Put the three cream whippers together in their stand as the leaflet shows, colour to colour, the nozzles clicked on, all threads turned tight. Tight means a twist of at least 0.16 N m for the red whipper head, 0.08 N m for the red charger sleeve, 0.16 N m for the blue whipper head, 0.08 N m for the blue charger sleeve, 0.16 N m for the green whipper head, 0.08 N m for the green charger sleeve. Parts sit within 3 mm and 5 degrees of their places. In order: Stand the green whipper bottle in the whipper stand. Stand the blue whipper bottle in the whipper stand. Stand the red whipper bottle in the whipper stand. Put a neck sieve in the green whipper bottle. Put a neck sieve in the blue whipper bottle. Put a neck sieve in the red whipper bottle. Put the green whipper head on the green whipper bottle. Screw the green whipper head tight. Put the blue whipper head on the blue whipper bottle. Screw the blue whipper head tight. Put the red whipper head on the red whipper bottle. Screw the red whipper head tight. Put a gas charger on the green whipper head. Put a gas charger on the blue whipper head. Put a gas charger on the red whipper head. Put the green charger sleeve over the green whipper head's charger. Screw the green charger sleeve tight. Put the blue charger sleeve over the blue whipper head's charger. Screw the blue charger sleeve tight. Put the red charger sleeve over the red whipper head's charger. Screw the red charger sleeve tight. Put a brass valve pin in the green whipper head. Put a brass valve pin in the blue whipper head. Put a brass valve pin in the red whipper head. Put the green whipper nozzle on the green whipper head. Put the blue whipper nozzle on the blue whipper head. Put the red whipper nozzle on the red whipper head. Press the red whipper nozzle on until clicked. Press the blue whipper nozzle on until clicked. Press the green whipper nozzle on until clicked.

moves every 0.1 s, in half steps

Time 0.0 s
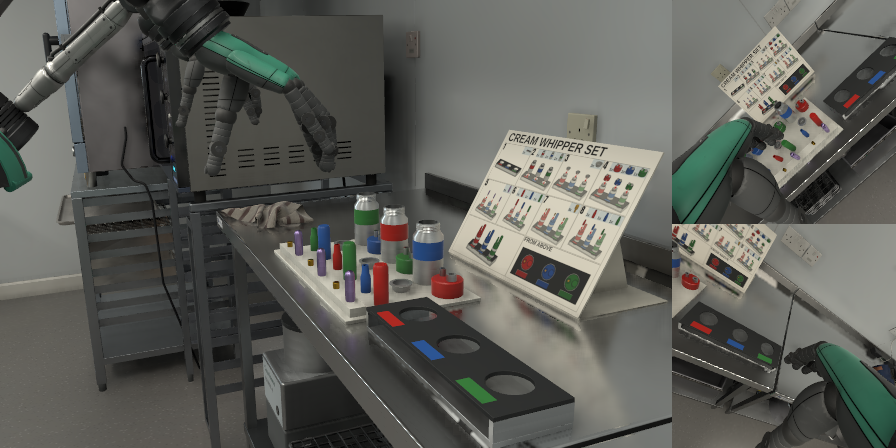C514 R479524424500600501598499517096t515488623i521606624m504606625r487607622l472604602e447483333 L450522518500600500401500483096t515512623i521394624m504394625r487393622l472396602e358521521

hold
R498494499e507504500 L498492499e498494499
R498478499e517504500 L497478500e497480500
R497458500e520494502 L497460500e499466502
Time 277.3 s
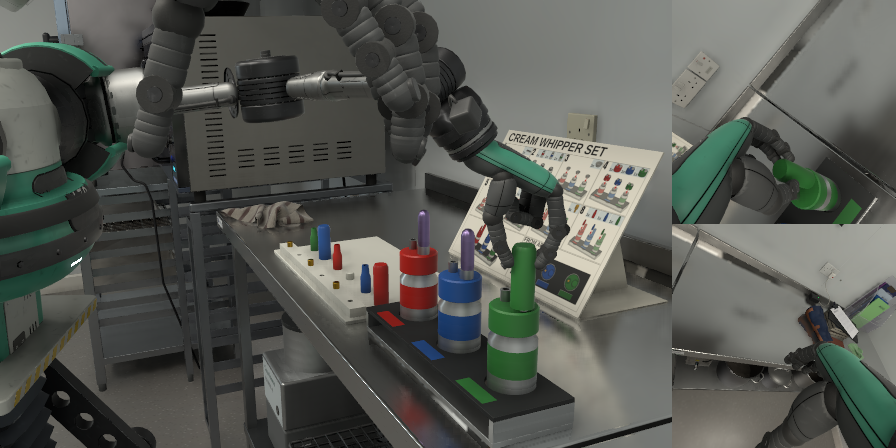C514 R492505326500600500599500486096t515488623i521606624m504606625r487607622l472604602e413512293 L550556427500600501400500509018t515470624i524436625m505436625r490459560l479460555e474509498

L499508502499608502500i498513496r500499497l500500498
L501508503497604501500
L503508502497602501500r500499498l500499498
L503508502499602502500
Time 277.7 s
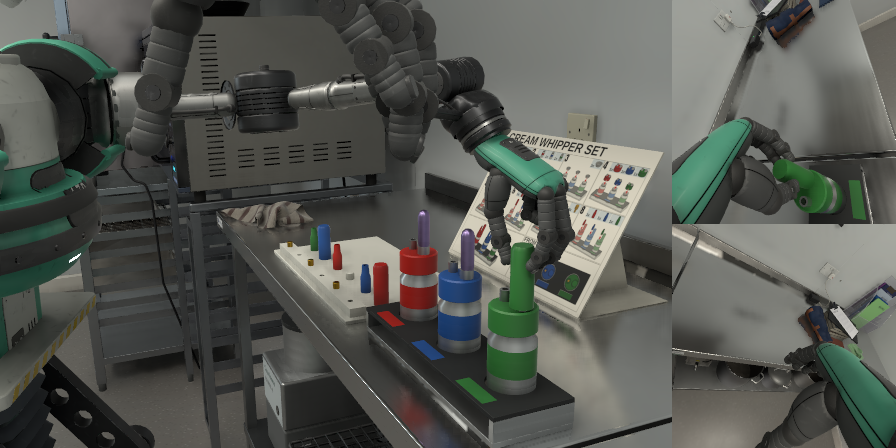C514 R492505326500600500599500486096t515488623i521606624m504606625r487607622l472604602e412511293 L549556427500600500432500573018t515470624i524437625m505437625r490459558l479460552e472515502

L502508501500602500500
L502508501500596500500r500499499l500499499
L502508501499580502500
L500508500499564502500
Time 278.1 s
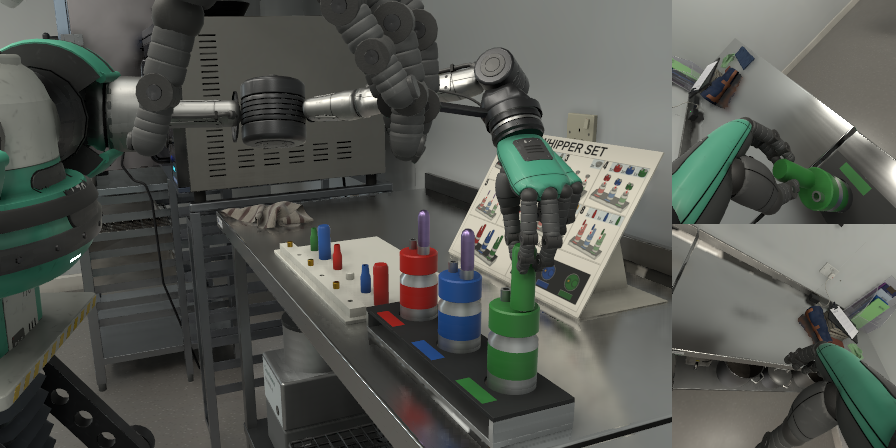C514 R492505326500600500599500486096t515488623i521606624m504606625r487607622l472604602e412511293 L550556427501600500489500599018t516470624i524437625m505437625r490458556l478458551e476516487

L500508500499540502500
L500508500501518503500
hold
hold
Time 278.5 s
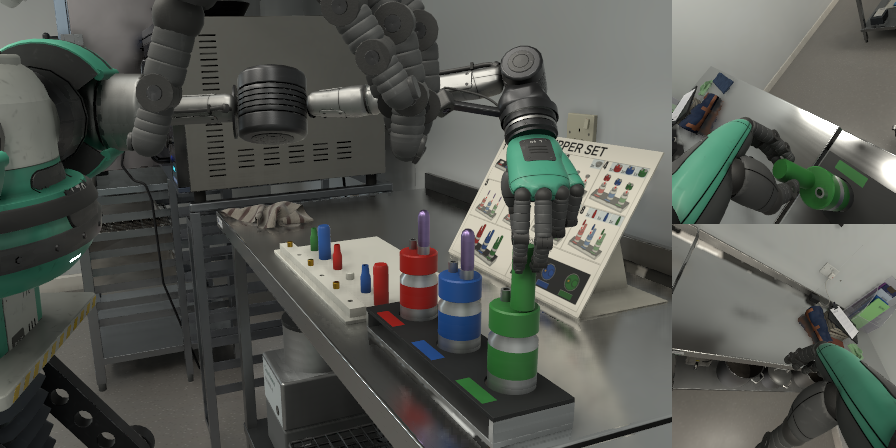C514 R492505326500600500599500486096t515488623i521606624m504606625r487607622l472604602e413511293 L550555427500600500507500600018t515470624i524437625m505437625r490458556l478458551e477513475

L499508502502500501500
hold
hold
hold
L500506500t500485496i499508498m500507498
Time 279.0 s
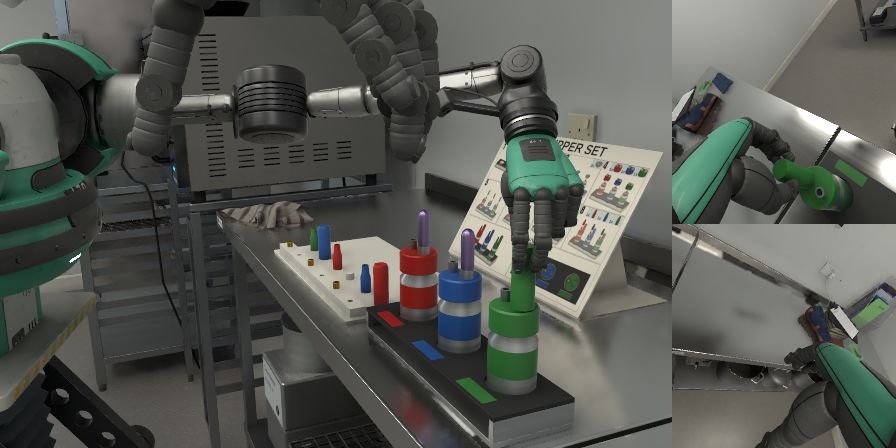C514 R492505326500600500599500486096t515488623i521606624m504606625r487607622l472604602e412511293 L550555427501600500507499600018t515470624i524437625m505437625r490458556l478458551e477513476

Lt500497500i500501500m500501500
Lt500501500i500499500m500499500
L500504500499496502500t500501500i500498500m500498500
L500500500501478503500t500501500i500498500m500498500
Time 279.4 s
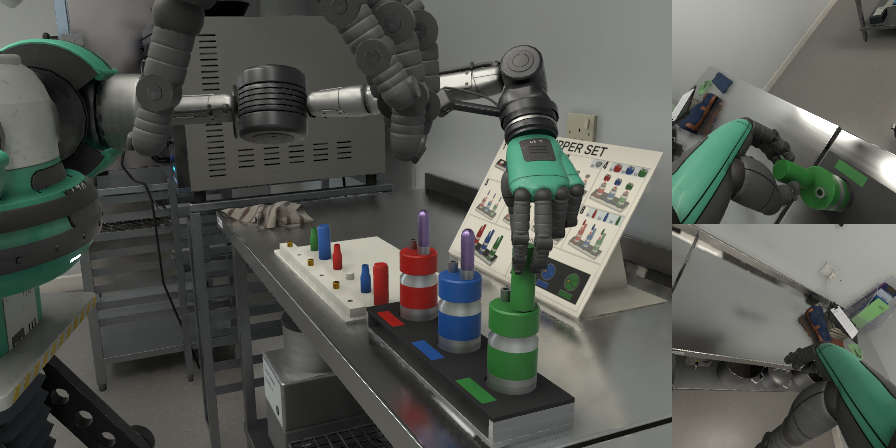C514 R492505326500600500599500486096t515488623i521606624m504606625r487607622l472604602e412511293 L550556427500600500506500600022t515473624i524435625m505435625r490458556l478458551e477514476

L499496502501454503500t500502500i500497500m500497500e493518590
L499494502502428501500t500504500i500496500m500496500r500501502l500501502
L496496500500412500500i500496500r500501504l500501503
L495498497498402499500m501497500l501502506e480488585
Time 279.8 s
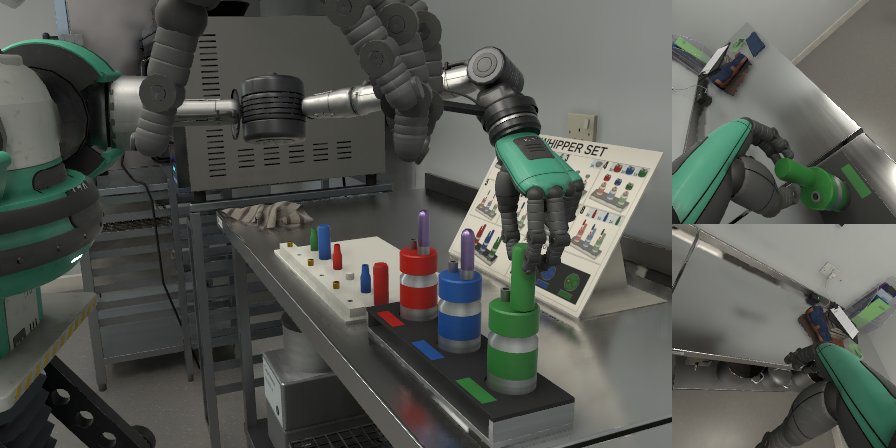C514 R492505326500600500599500486096t515488623i521606624m504606625r487607622l472604602e413512293 L550555428499600502463498593030t515476625i524431625m505431625r490459558l478459553e474516495

L495498497498400499500r500501506l500501504
L497500496498400499500l500500503
L498500495497398501500r500501505l500500502e497484505
L499500497499394502500r500500502
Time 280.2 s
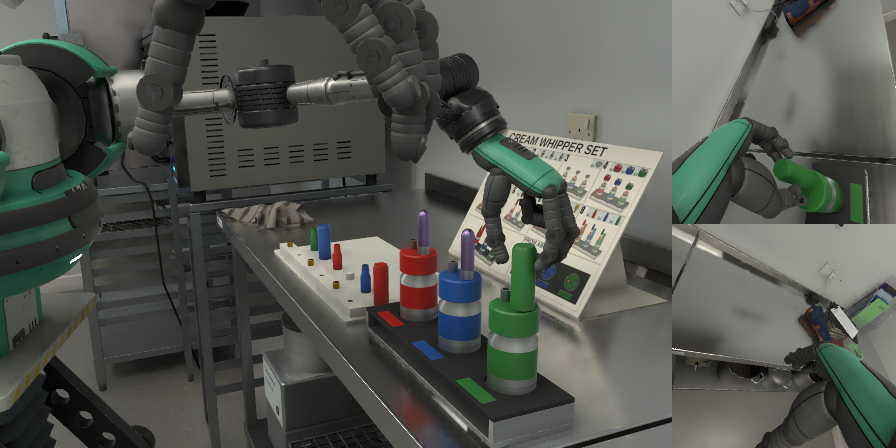C514 R492505326500600500599500486096t515488623i521606624m504606625r487607622l472604602e413511293 L549556427499600500413499549032t515477624i524430625m506429625r490460564l478460557e472512503

L499498497500390500500r500500502
L501498498501386498500l500500501
L499498497500384500500
L501498498502384501500e516486392
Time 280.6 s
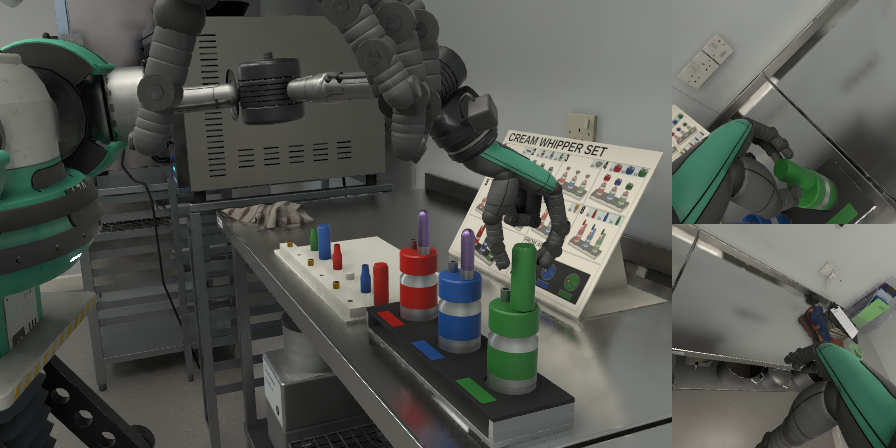C514 R492505326500600500599500486096t515488623i521606624m504606625r487607622l472604602e412511293 L550555427500600499403500474032t515477624i524430625m506429625r490460566l478460558e475509491

L501498498502384501500l501501501
L499498497502388501500
L495502497501404503500
L495502497501428503500
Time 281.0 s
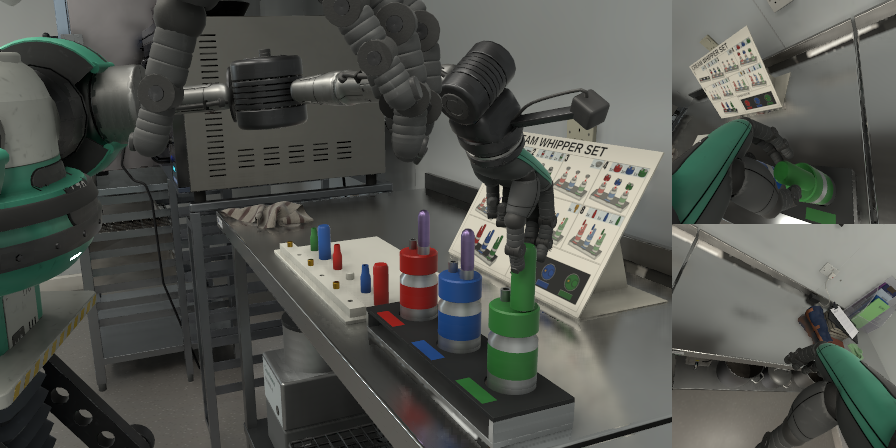C514 R492506326500600500599500486096t515488623i521606624m504606625r487607622l472604602e412511293 L550555427501600499446500416032t515477624i524430625m506429625r490460566l479461559e476509467

L496500500502460501500
hold
hold
hold
